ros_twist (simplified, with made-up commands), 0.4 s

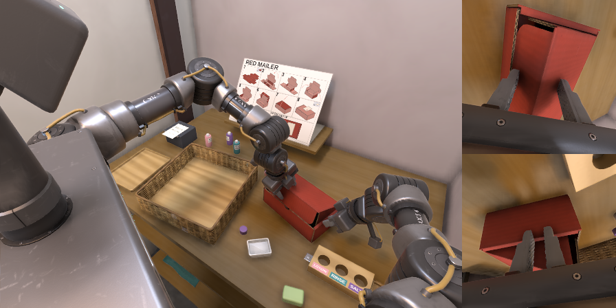R 638 -23 81, -1 52 -86, -100 -3 0, 16. L 603 136 115, 43 2 -90, 90 3 43, 56. Base. Camera 132 -267 751, 42 66 -62, 82 -57 -5

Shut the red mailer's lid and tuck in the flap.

right_twist: {linear: {x: 0.000, y: 0.000, z: 0.000}, angular: {x: 0.00, y: 0.00, z: 0.00}}
right_gripper: {position: 0.016}
left_twist: {linear: {x: -0.005, y: 0.000, z: -0.001}, angular: {x: -0.01, y: 0.07, z: 0.00}}
left_gripper: {position: 0.055}
cmd_vel: {linear: {x: 0.000, y: 0.000}, angular: {z: 0.000}}
